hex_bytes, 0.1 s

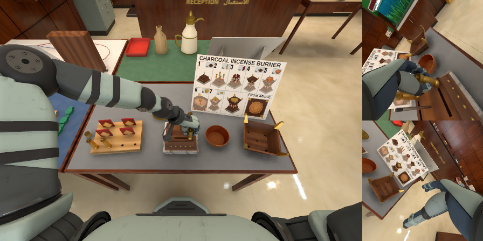R 472 240 178, 0 100 0, 0 0 100, 81, tips 13 -11 103, 20 89 104, 5 90 105, -9 34 55. L 39 524 296, 2 100 1, -99 2 -17, 13, tips 13 -26 104, 20 -51 105, 5 -52 105, -9 -36 47. Base. Head 0 55. Camera 658, 0 82 57, 100 0 0

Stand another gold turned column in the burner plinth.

8008008008008008000008008008008008008008008008008008008007FF803814800800800FFA800800800800800800800800800800800800800800800800800
